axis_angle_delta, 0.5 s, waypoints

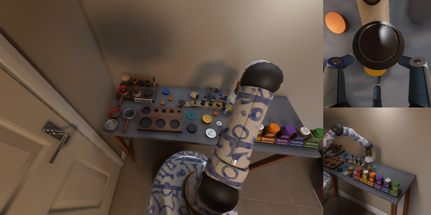R 550 -216 827, 1 0 -100, 81 -59 1, 41, tips 0 -32 135, 23 13 132, -23 13 132. Base. Camera 12 159 1519, 58 7 -81, 11 -99 0

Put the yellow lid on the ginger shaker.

position: -3.2 -1.6 7.7; rotation: -0.01 -0.02 1.00 6.4; gripper: 2.6; thumb: 0.0 0.5 -0.2; index: -0.4 -0.4 -0.1; middle: 0.4 -0.5 -0.2
base: 0.0 0.0 0.0
